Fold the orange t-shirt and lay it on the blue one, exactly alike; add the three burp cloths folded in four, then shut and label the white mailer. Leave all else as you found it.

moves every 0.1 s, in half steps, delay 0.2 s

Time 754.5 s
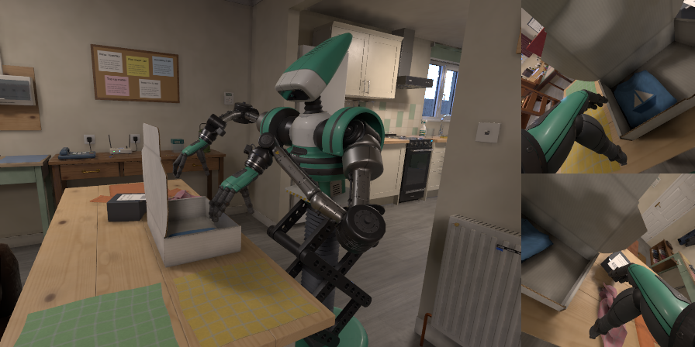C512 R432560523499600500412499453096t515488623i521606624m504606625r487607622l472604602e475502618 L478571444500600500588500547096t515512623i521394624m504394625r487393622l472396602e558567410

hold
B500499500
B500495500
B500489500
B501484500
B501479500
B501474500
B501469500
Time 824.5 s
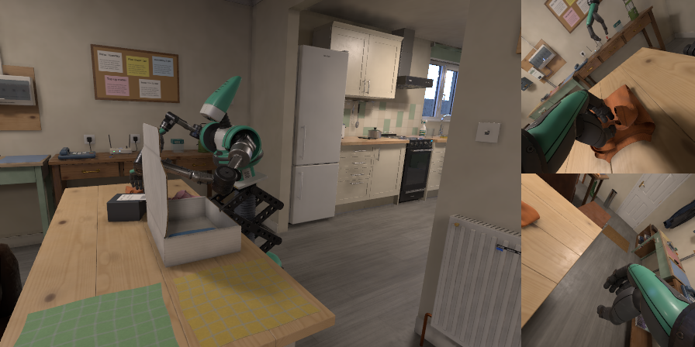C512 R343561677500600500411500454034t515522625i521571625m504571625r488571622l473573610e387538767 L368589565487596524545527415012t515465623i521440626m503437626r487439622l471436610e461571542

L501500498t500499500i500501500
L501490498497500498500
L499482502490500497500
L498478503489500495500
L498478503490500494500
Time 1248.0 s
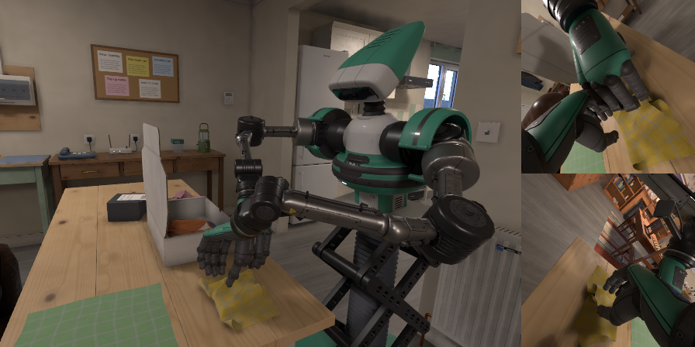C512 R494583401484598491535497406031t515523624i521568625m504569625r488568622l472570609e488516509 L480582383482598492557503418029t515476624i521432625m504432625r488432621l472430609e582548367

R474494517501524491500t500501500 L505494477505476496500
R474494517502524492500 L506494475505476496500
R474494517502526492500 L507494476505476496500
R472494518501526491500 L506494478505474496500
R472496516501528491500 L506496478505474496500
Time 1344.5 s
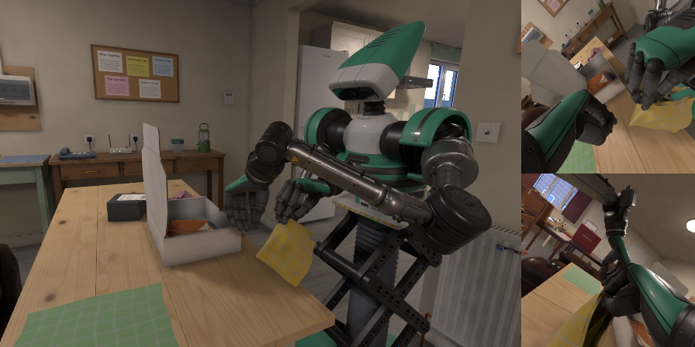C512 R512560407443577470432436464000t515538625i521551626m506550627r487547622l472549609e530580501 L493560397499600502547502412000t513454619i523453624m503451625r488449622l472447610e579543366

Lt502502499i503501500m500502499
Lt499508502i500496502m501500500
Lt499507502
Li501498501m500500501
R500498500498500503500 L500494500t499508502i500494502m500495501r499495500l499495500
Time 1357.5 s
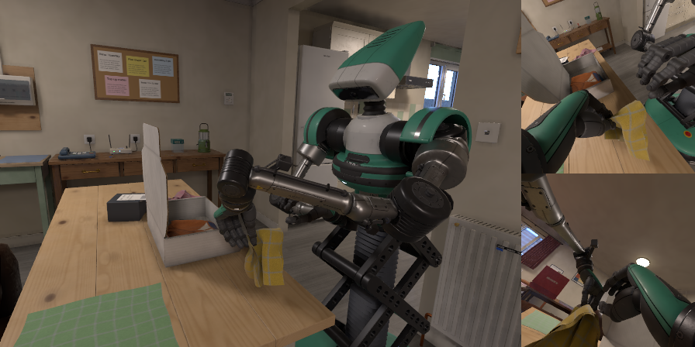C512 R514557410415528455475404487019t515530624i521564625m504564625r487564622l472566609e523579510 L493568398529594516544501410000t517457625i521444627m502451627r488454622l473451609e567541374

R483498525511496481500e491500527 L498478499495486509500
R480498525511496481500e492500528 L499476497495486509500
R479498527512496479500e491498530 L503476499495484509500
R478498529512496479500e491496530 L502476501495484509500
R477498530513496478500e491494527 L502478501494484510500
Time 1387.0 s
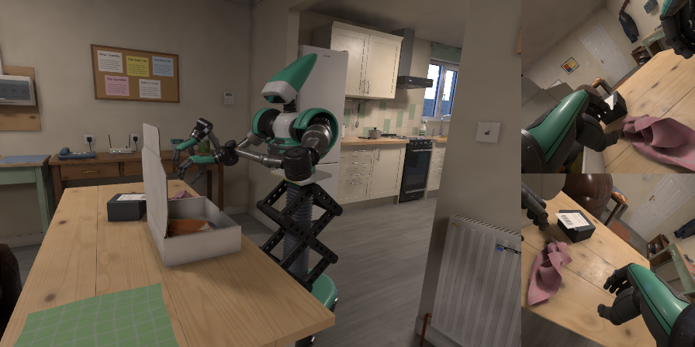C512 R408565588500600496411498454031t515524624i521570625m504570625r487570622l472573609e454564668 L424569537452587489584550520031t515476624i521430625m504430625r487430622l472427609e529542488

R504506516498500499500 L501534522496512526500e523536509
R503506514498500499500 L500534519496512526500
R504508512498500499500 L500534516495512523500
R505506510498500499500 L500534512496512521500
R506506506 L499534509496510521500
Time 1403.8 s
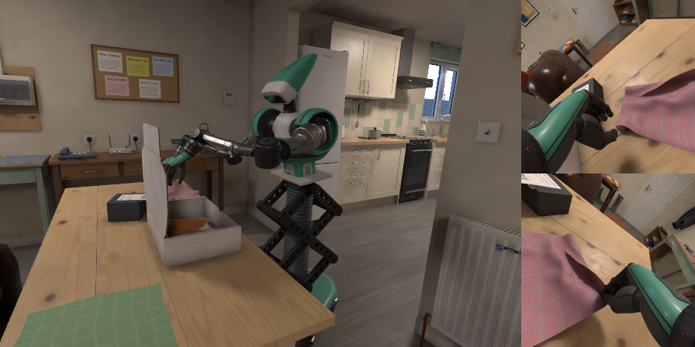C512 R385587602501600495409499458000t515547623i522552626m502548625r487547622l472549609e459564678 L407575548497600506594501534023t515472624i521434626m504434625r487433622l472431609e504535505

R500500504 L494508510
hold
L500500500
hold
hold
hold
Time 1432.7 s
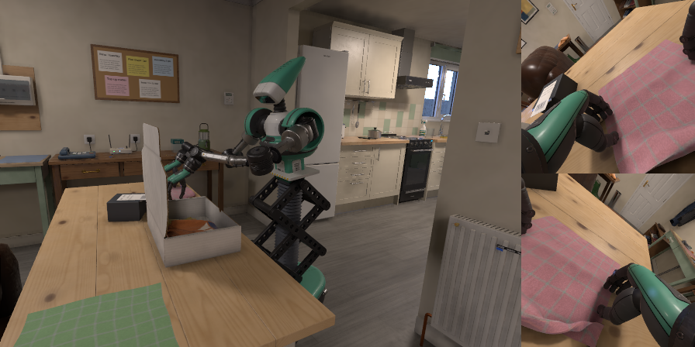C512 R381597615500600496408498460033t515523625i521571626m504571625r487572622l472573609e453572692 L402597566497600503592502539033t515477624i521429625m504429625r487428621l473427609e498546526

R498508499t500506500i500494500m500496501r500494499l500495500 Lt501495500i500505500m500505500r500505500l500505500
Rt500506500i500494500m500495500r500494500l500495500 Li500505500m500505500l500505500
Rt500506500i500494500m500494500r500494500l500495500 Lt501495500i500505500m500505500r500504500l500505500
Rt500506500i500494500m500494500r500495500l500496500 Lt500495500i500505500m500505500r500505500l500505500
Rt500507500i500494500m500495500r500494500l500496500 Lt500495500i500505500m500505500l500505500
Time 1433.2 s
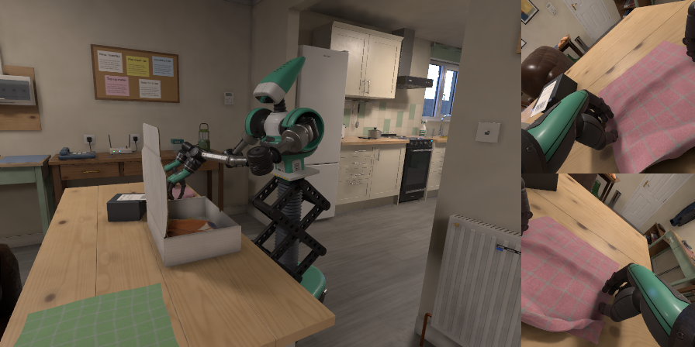C512 R381597615500600496408498460018t515529625i521561626m504564626r487562622l472564609e453572692 L402597566497600503592502539020t515473624i521437625m504438625r487436621l472436609e498546526

R497506501t500507499i500494499m500494499r500494500l500496500 Lt500495500i500505500m500505500r500505500l500505500
Rt500508499i500493499m500494499r500494500l500496500 Lt500494500i500506500m500505500r500505500l500506500
R497508501t500507499i500494499m500494499r500494500l500496500 L499508497t500494500i500506500m500505500r500505500l500506500
Rm500495500r500494500l501496500 Lt500494500i500506500m500505500r500505500l500506500
Rt500506500i500496499m500495500r501495500l501495500 Lt500493499i500506499m500506499r500505500l500506500
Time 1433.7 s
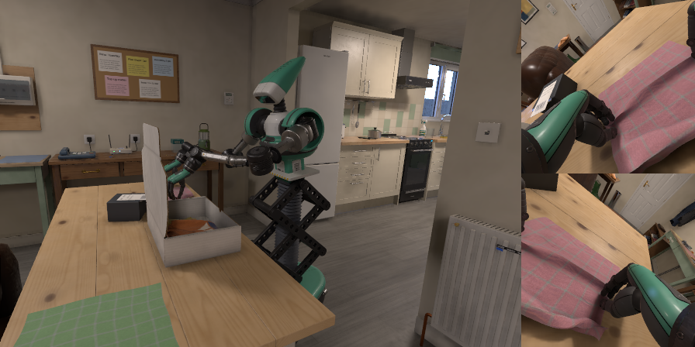C512 R381597615500600496408498460003t514536625i521553626m504556625r487553622l472558609e453572692 L402597566497600503592502539008t515468625i521444626m504445626r487443621l472443609e498546526

Rt500506500i500497499m500495500l500495500 Lt500497499i500507498m500506499r500505500l500505500
Rt500507499m500495500l500496500 Lm500506499r500505500
Rt501508499m500495500l500496500 Lt501484495i499508497m500503498r500505500
Rt502517494i499493498m500497498 Lt503470488i498514494m500505496
Rt504531486i498485494m501493496 Lt505460480i497520490m501508494
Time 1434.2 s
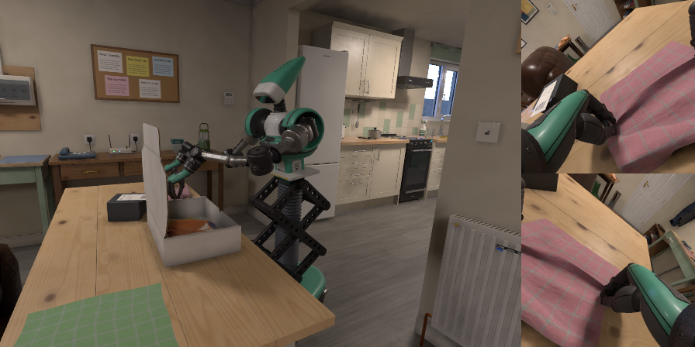C512 R381597614500600496408498460000t514540626i522550625m504549626r488547622l472552609e453572692 L402597566496600503592502539000t515465625i522450625m504451625r487450622l472451610e498546526

Rt506543478i497477489m501489494l500499500
Rt506540479m501488494 Lm501510495
R500508500i499476488 Li497522489
Rt506538479
hold
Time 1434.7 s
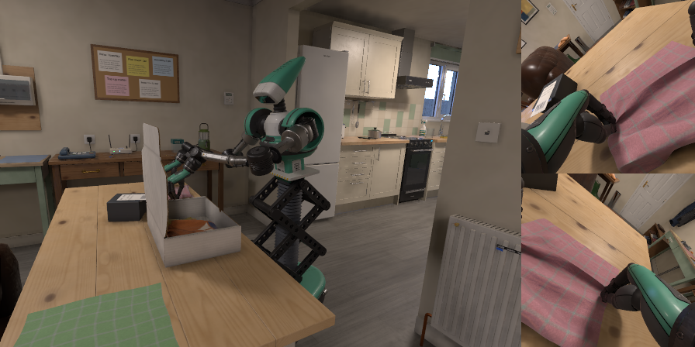C512 R381597615500600496408498460000t514546625i521550626m505549625r488547622l472549609e453572692 L402597566497600503592502539000t516462625i522449626m505450625r487453622l472451610e498546526

Lt505462479
hold
hold
hold
hold
L501510498
hold
L499508497
hold
hold
L501508498
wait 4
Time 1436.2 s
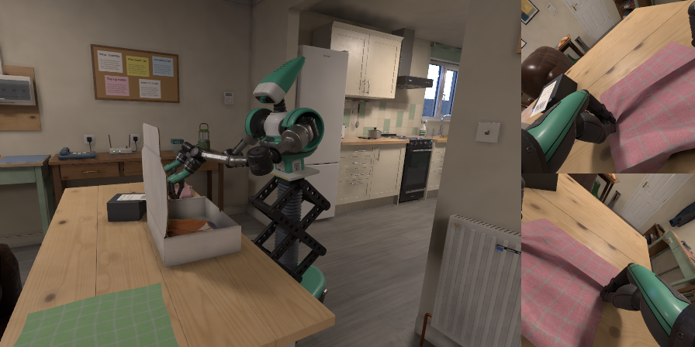C512 R381597615499600496408498460000t514547624i522550626m505548625r488547622l472549609e453572692 L402597566496600503592502539000t515462625i521449626m504450625r487453622l472451610e498546526

R500496500 L501498498
R498484499501498498500 L501486498
R498472499 L500474500500498500500
R500466500498498499500 L502468501
R500464500 L503464502
R500462500 L503462502501498498500
R500458500499498497500t501496500i499500499m499501499r500504500l500504500 L503460502503498499500
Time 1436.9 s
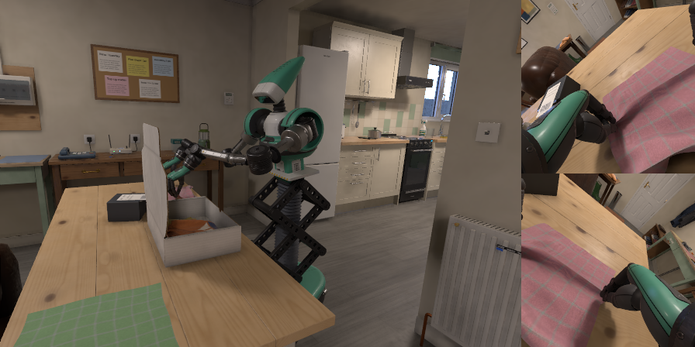C512 R381592614500600496409499459000t514547624i522550626m505549626r488547622l472549609e451571692 L402593566497600503592502539000t515462625i521449626m504450625r487453622l472451610e497545525

R501456498499496497500t500495500i500501500m498502500 L504456500503498499500
R503452499499496497500m498502500 L507454500504498498500
R505452499499496495500t500500498i500498499m499501500 L506450501504498498500e495476492
R505452499499496495500t500502498 L511452502504498498500
R507454500500496496500t501504499i500497500m500499500 L512454500504496498500
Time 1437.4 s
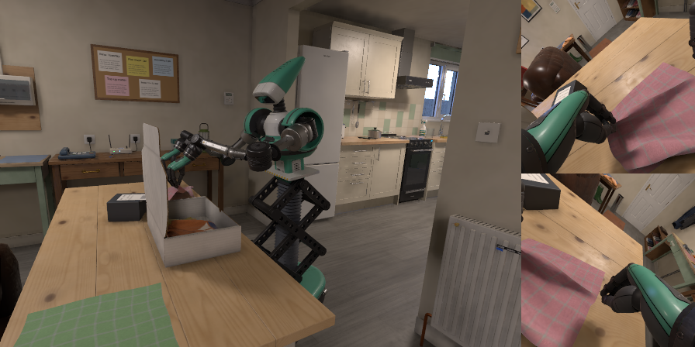C512 R381581614502600495410500457000t514543624i522552626m503550626r488551622l472553609e447568690 L403581566497600505591500541000t515462625i521449626m504450625r487453622l472451610e497541524

R510458499500496496500t501504499 L514458499505496496500
R511462497501496494500 L516462500505498496500
R515468495501498494500t501503499m501499499 L520468498503498495500
R520474494504498493500 L522474495502498492500
R526478492504498493500 L527476493504500493500
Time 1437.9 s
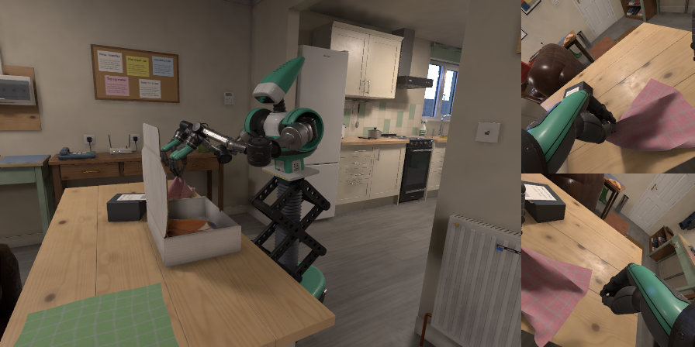C512 R383569614507600495412504453000t514543624i522551626m503551626r488551622l472553609e442564687 L407569567500600509590496543000t515462625i521449626m504450625r487453622l472451610e497536522

R530478490504500493500 L531478491504500493500
R532482486504500493500 L532482489502498492500
R532484486503498495500m500498500 L532484489501498494500
R531488488503498495500t501504499 L531488488503500495500
R527490491e492490498 L527492491503500495500
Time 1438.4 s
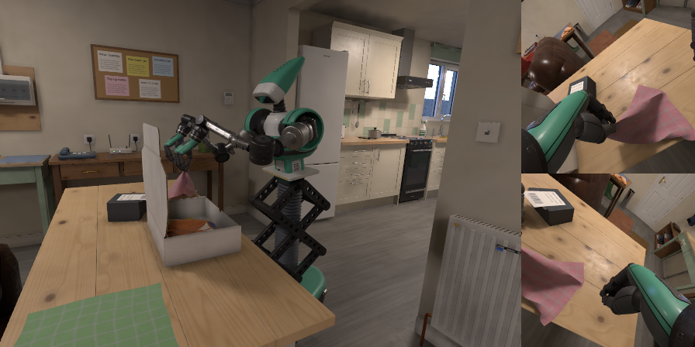C512 R391563611513599498412511453000t514543624i522551626m504551625r488551622l472553609e439562683 L415563564506599512589489544000t515462625i521449626m504450625r487453622l472451610e499534518

R515494495501500498500t501503499e494490506 L516496493
Rm500499499e498494503 L505498499
R500500500499500497500t500502499
hold
R500500500t501503499
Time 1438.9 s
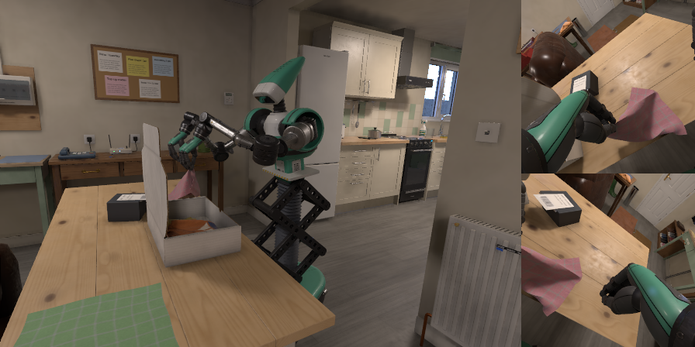C512 R396561609516599500413514452000t514543624i522551626m504550626r488551622l472553609e438560683 L420561562509599513588486545000t515462625i521449626m504450625r487453622l472451610e503534516

Rt501504498
Rt501504499i499498499
hold
hold
hold
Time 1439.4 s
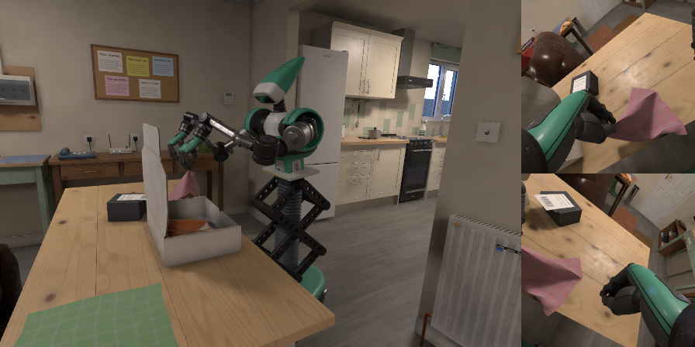C512 R396561609517599499413515452000t514543623i522551626m503550625r488551622l472553609e438560682 L420561562509599513588486545000t515462625i521449626m504450625r487453622l472451610e503534516

hold
hold
hold
hold
hold
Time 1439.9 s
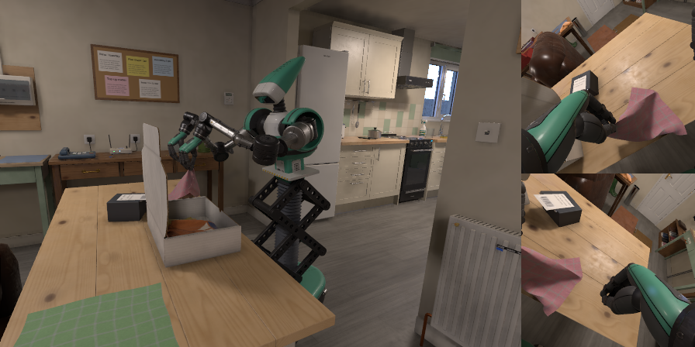C512 R396561609517599499413515452000t514543624i522551626m503550626r488551622l472553609e438560682 L420561562509599513588486545000t515462625i521449626m504450625r487453622l472451610e503534516

hold
hold
hold
hold
hold
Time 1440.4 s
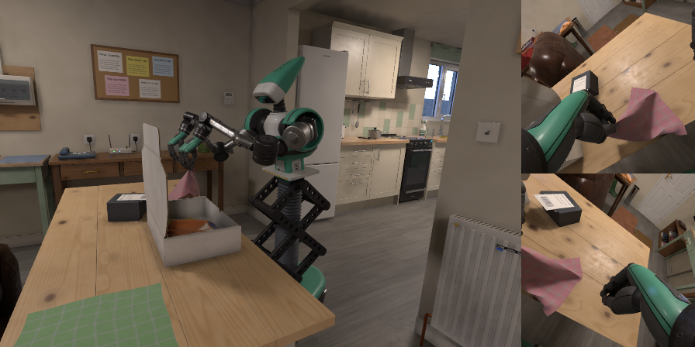C512 R396561609517599499413515452000t514543624i522551626m503550626r488551622l472553609e438560682 L420561562509599513588486545000t515462625i521449626m504450625r487453622l472451610e503534516

hold
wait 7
Ri500498500
hold
Rt500503499
Rt500502499i500498499
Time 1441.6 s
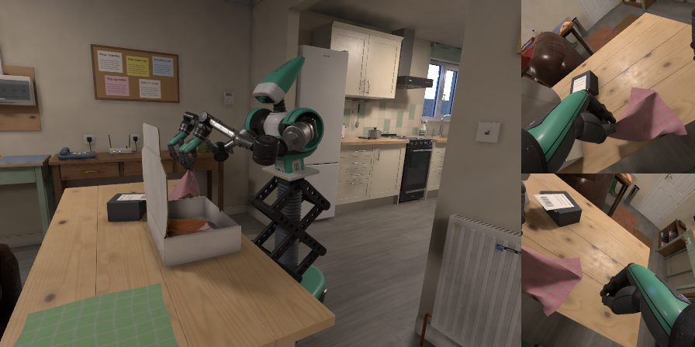C512 R396561609517599499413515452000t514543624i522552626m503550626r488551622l472553609e438560682 L420561562509599513588486545000t515462625i521449626m504450625r487453622l472451610e503534516

hold
hold
Rt501503499
R502504497t501502499i500499500m500500499r499501500l500501500 L502504497
R502512489499500502500t500493500i501507501m500508500r499509500l499508501 L505510491499500502500
R503518483497500505500t500482501i500516501m499515501r499517501l499515501 L507518485
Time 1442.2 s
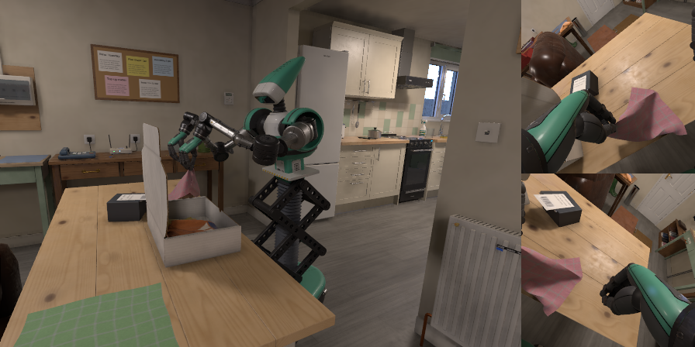C512 R396561609517599499413514452000t514543623i523551626m503550626r488551622l472553609e438560682 L420561562509599513588486545000t515462625i521449626m504450625r487453622l472451610e503534516

R504522479497500505500t500478501i500518501m500518501r500520500l500518500 L507522481500500504500
R503526476497500505500i499516500m501513500r501513499 L505524480500500504500
R504530474497500505500i499508499m501509499l501508499 L506526478498500503500
R504532474496500507500r500502500 L506530478497500505500e525506485
R504532474496500507500t501500500i499501499r500501500 L505532477499500506500
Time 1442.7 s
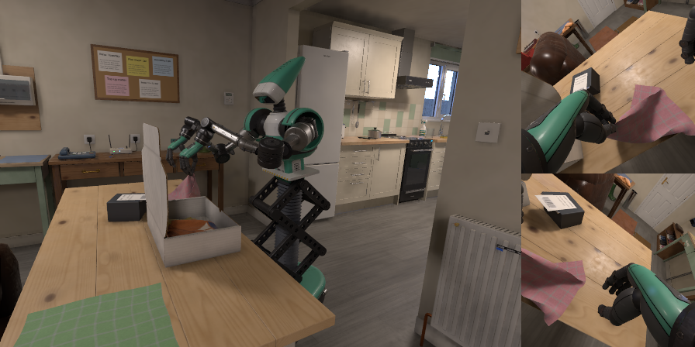C512 R396567604513599497413510452032t514522624i523570627m504569626r487571622l472572609e440563682 L421567557506599512589489545000t515462625i521449626m504450625r487453622l472451610e507537513

R505534473496500507500 L503532476499500506500
R503536472499502506500 L504534479499500506500
R504534474500502507500 L502536480499498506500
R504532474499502506500 L501534482500498504500
R506532475499500506500 L500532484500500504500
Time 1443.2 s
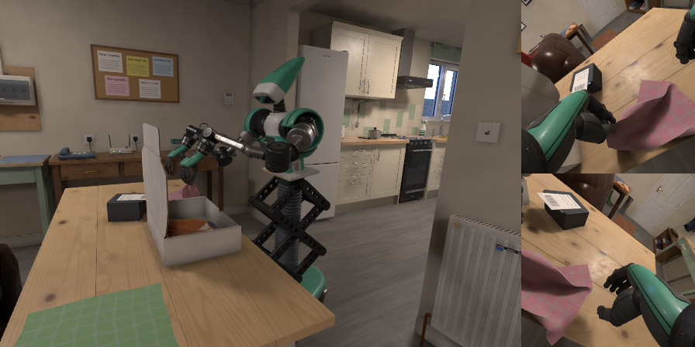C512 R397576596507600495412504453036t515521624i521572626m504572625r488572621l472574609e443567680 L422576551500599511589495545000t515462625i521449626m504450625r487453622l472451610e514540510

R505530477499500506500 L499532483497498505500
R502526480500502504500 L499530486
R503524483500502504500 L499526490500500504500
R504518486 L498518492
L500508496
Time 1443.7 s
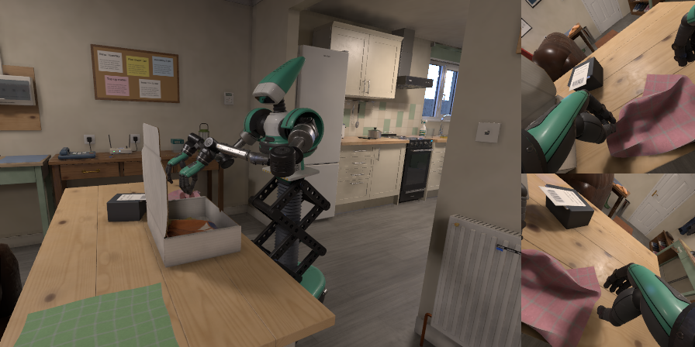C512 R397585590502600495411499454036t515521624i521572626m504572625r488573621l472574609e445570678 L422585547496599509589499546000t515462625i521449626m504450625r487453622l472451610e518543509

hold
hold
R502510501t500501500i500499500m500499500r500499500l500499500
R503522499502500501500t501504500i500497500
R504530498t500501500i500499500
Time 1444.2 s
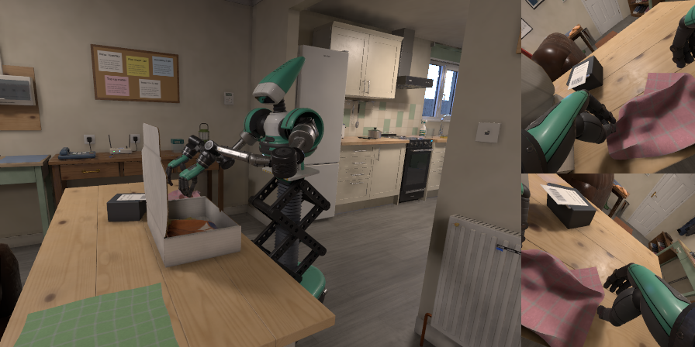C512 R398586588501600494411498454036t515521624i521572626m504572625r488573621l472574609e446571677 L421586546495599510589500546000t515462625i521449626m504450625r487453622l472451610e520544509

R504532498502500501500
R503530499
R503524499
R503514499
hold
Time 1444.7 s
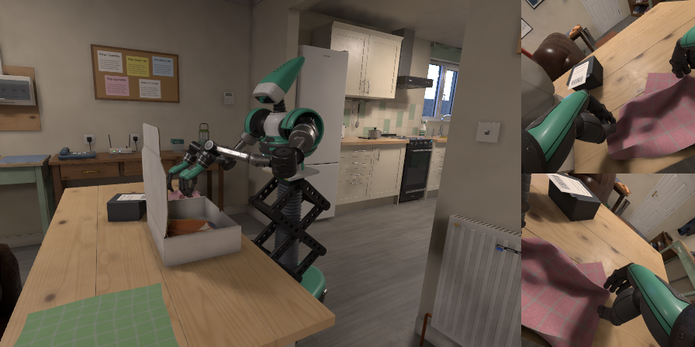C512 R398595588500600496411498454033t515523624i521571626m504571625r488572621l472573609e449573678 L421586546495599510589500546000t515462625i521449626m504450625r487453622l472451610e520544509

R500500500
R500500500
hold
R500502500
R500506500
R500508500
R500506500
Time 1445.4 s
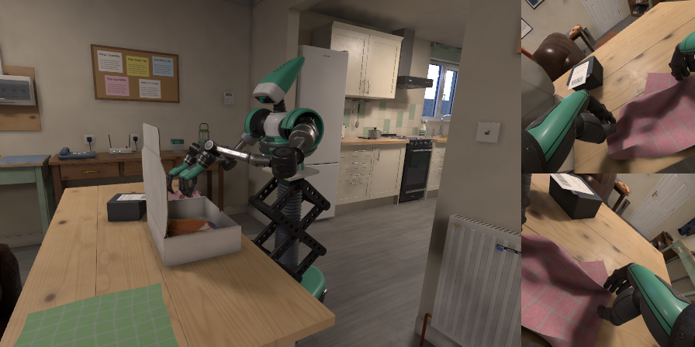C512 R398596588500600496411498454033t515523624i521571626m504571625r488572621l472573609e449573678 L421586546495599510589500546000t515462625i521449626m504450625r487453622l472451610e520544509

R500506500
R500508500
hold
hold
Ri499500500
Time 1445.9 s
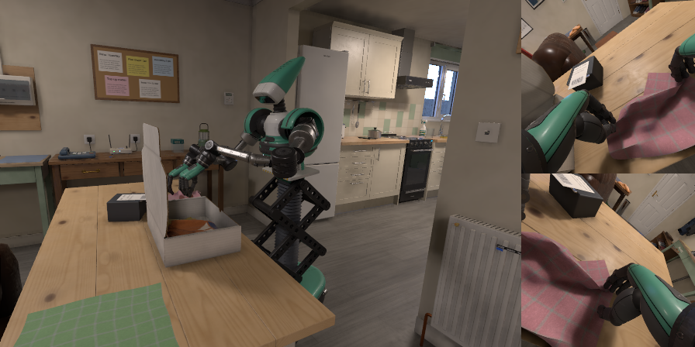C512 R398597588500600496411498454033t515523624i521571625m504571625r488572621l472573609e450574678 L422586546495599510589500546000t515462625i521449626m504450625r487453622l472451610e520544509

Rt501500501
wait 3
Ri501500500
Rt501499500
hold
hold
Rt500504500i500496500m500497500r500496500l501496500
Rt500505500i500495500m500495500l501495500
Ri500495500r500495500l500495500
R500508500t500506500i500494500m500495500r500495500l500495500
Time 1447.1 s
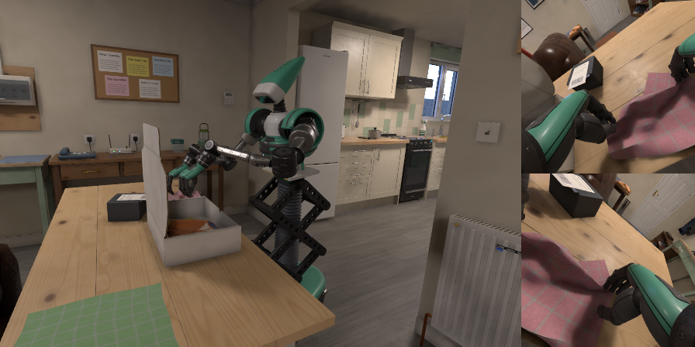C512 R398597588500600496411498453033t515523624i521570625m504571625r488571621l472573609e449574678 L422586546495599510589500546000t515462625i521449626m504450625r487453622l472451610e520544509

Ri500495500m500495500r500495500l500495500
R500506500t501506500i500494500r500495500l500495500
Rt501506500i500494500m500495500r500495500l500495500
R500508500t500506500i500494500m500495500r500495500l500495500
Rt500506500i500494500m500495500r500495500l500495500
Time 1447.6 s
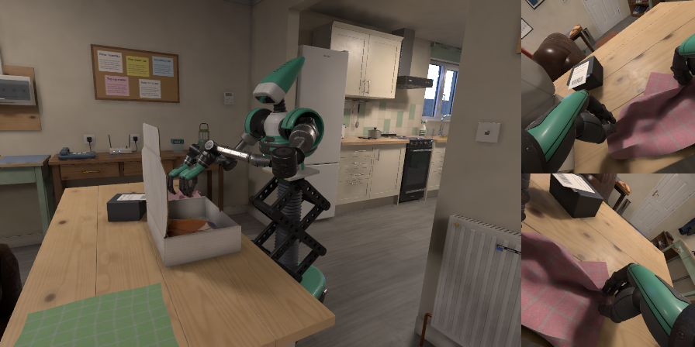C512 R399597588500600496411498453020t515528625i521562626m504563625r488563621l472564609e450574678 L422586546495599510589500546000t515462625i521449626m504450625r487453622l472451610e520544509

Rt500507499i500494499m500495500r500495500l500495500
Rt500507499i500494499m500495500r500495500l500495500
R497506501502500501500t500507499i500494499m500495500r500495500l500495500
R499506502m500495500r500495500l500495500
R500508500t500505500i500495499m500495500r500495500l500495500
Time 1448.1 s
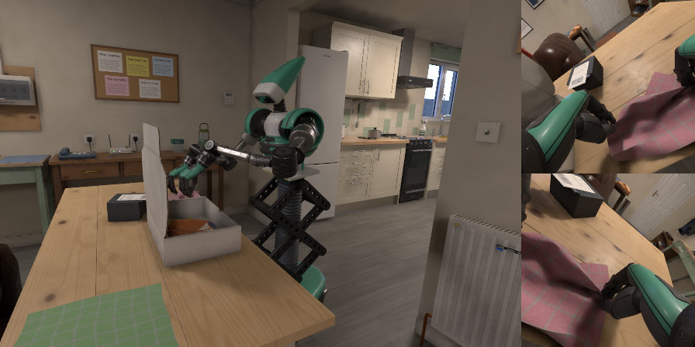C512 R399597588500600496411498453005t515535625i521553625m504556625r488555622l472557609e450574678 L422586546495599510589500546000t515462625i521449626m504450625r487453622l472451610e520544509

Rt500501500m500495500r500495500l501495500
Ri499495499m500494500r500496500
Rt501513496i498493498m501497498
R502508501t503528489i498487494m501494496
Rt505540479i497480490m501491494
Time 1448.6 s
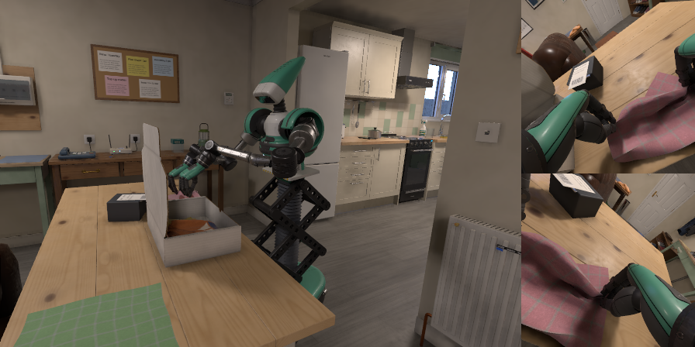C512 R398597588499600496411498454000t515536625i522551626m504549626r488548622l472549609e449574678 L422586546495599510589500546000t515462625i521449626m504450625r487453622l472451610e520544509

Rt506540479i497479489
hold
hold
R499508502
Rt506537480i496477489m503489495
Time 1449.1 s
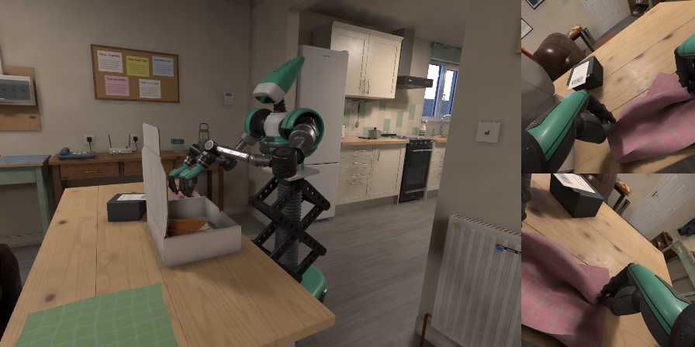C512 R399597588499600496412498453000t514541624i522551626m502549625r488547622l473549609e450574678 L422586546495599510589500546000t515462625i521449626m504450625r487453622l472451610e520544509

hold
hold
Rt506538479i496476488m502489494
hold
hold
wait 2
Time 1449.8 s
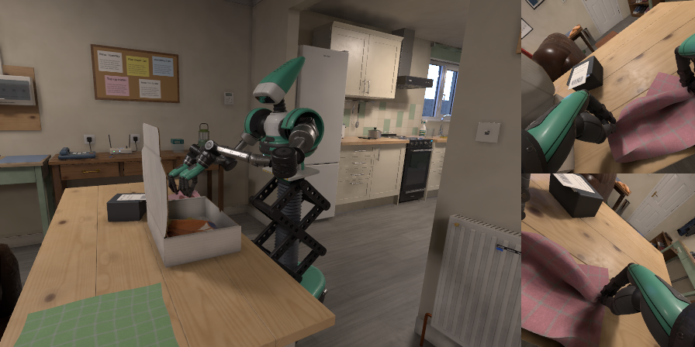C512 R398597588499600496411498454000t515541624i522551626m507549625r488547622l473549609e450574678 L422586546495599510589500546000t515462625i521449626m504450625r487453622l472451610e520544509

hold
R502508501
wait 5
R502498501 L498498499
R501488503499500497500 L498496499
R499478502 L500494500
R500470504498500499500 L501492498
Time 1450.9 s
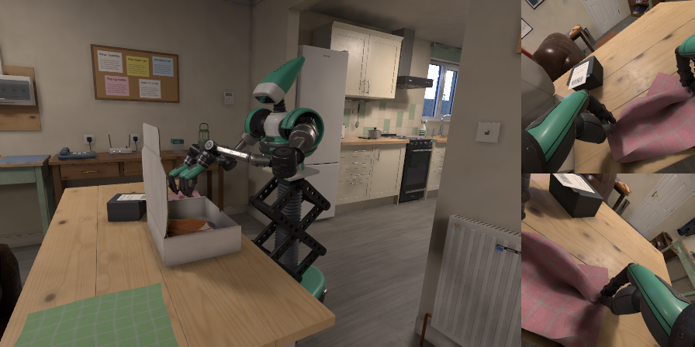C512 R399597588500600496412498453000t515541624i523551626m508549626r488547622l473549609e449574678 L421586546495599510589500546000t515462625i521449626m504450625r487453622l472451610e520544509

R500468504 L501492498
R500468504498500499500 L501492498
R498472503 L500494500
R499478502 L500496500
R502488501
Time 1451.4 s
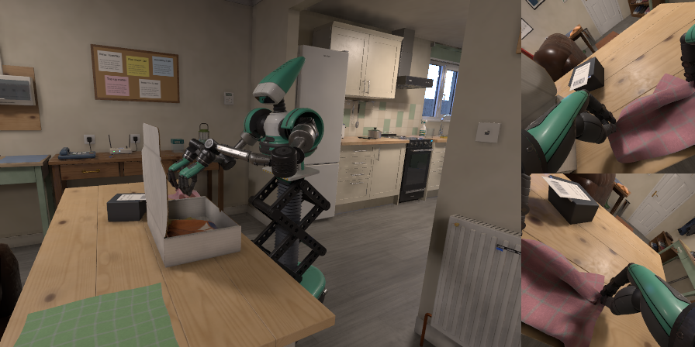C512 R398590589501600495411498454000t515541624i523551626m508549626r488547622l473549609e448572678 L421584546495599510589500546000t515462625i521449626m504450625r487453622l472451610e520544508

L502498501
hold
hold
hold
R500484500499500497500 L501488498
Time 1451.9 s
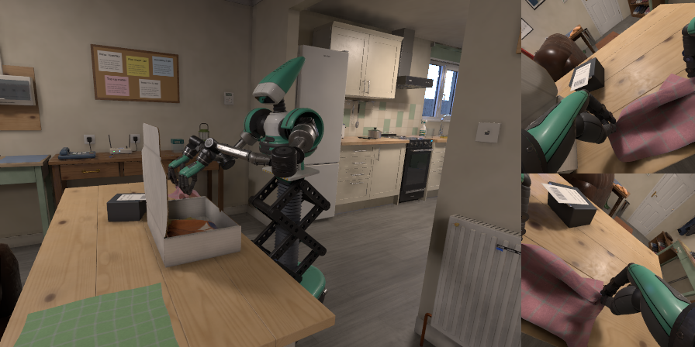C512 R398587589501600495411498454000t515541624i523551626m508549626r488547622l473549609e447572677 L422584546495599510589500546000t515462625i521449626m504450625r487453622l472451610e520543508

R500470500 L502476497499500497500
R501462498500498496500 L503468495e494480494
R502460497500498496500 L503468495499500497500
R502458497500500496500 L504466493500500496500
R505456496500500496500 L505464491
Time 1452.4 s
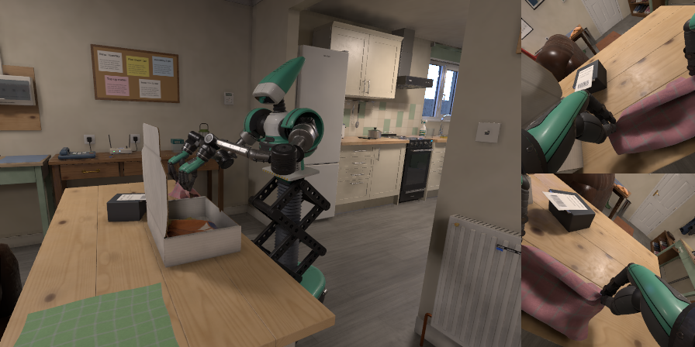C512 R399581589504600495412501453000t515541624i523551626m508550626r488547622l473549609e445570676 L422579545496600509589499546000t515462625i521449626m504450625r487453622l472451610e519541508

R506458494501498494500 L508464491502502497500
R509460494500498493500 L511464490500502496500
R514460492501500494500 L514464488501500494500
R519462493504500493500 L520464486502500492500
R531464491505500491500 L532466486503500490500
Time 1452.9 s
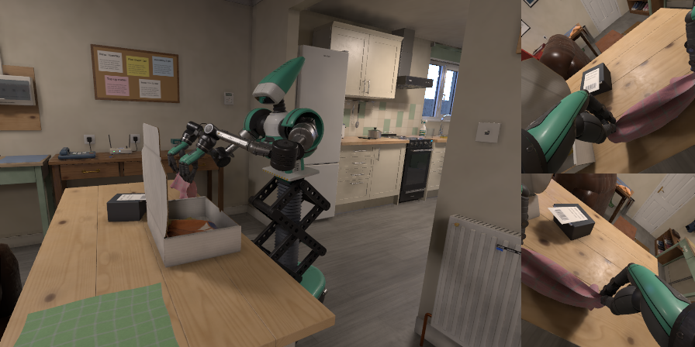C512 R401569587509599495412505452000t515541624i523551626m508550626r488547622l473549609e441567670 L424569543500600510589495545000t515462625i521449626m504450625r487453622l472451610e519537506

R541466490505500491500e489484475 L542466488505500491500
R545474495505500491500e487480487 L546474493505500491500
R546484502505500491500e486480501 L547482500505500491500
R541494509505498491500e488484512 L543492507503500490500
R538498511502498492500e489486519 L539500509503502490500
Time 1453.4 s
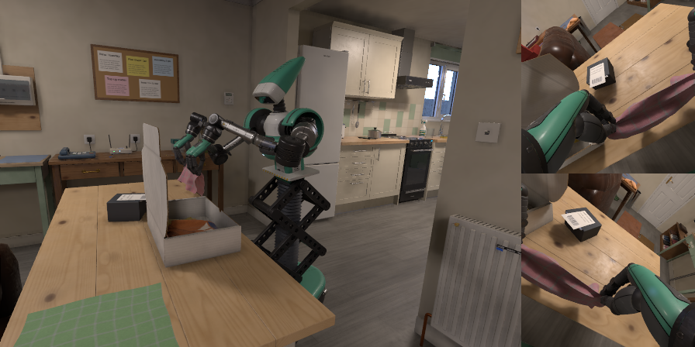C512 R411561585516599499413514453000t515541624i523551626m508550626r488547622l473549609e438562664 L434561540508599514588487545000t515462625i521449626m504450625r487453622l472451610e524533503

R536504515502498492500e490486524 L538504514504502493500
R536508517504498493500e489488526 L538506514503502495500
R536510517503500495500e491488527 L536508515501502494500
R535514516503500495500e492488528 L534514514501500494500
R530514516503498495500e494486529 L531514514503500495500
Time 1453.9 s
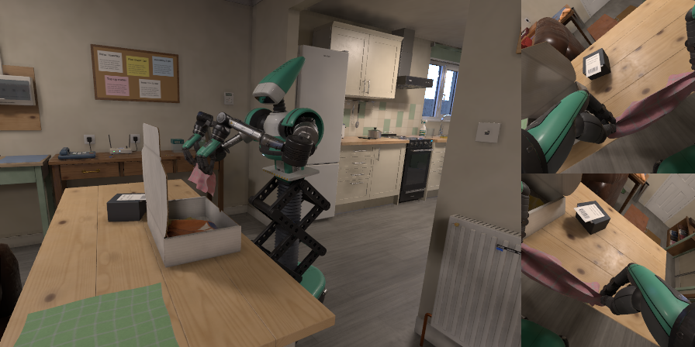C512 R422562588522597502415521452000t515541624i523552626m508550626r488547622l473549609e435558668 L445561543514598517588480543000t515463625i521450626m504450625r487453622l472451610e530532501

R526514516503498495500e494486529 L527514514503502495500
R514510511e496492519 L515508509
R504504505e498498508 L505504503
hold
hold
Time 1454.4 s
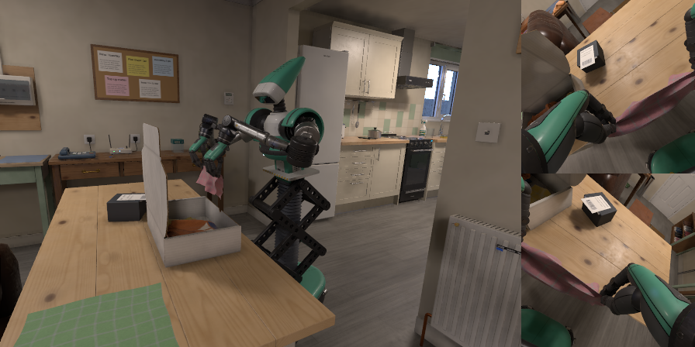C512 R428565592525597505416524452000t515541624i523552626m508550626r488547622l473549609e433555675 L452565546518597518587476542000t515463625i521450626m504450625r487453622l472451610e534533501

hold
hold
hold
hold
hold
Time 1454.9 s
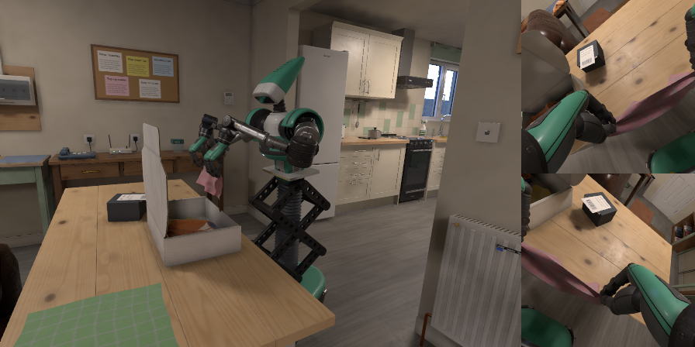C512 R428565591525597505416524452000t515541624i523552626m508550626r488547622l473549609e433555675 L452565546518597518587476542000t515463625i521450626m504450625r487453622l472451610e534533501

hold
hold
hold
hold
hold
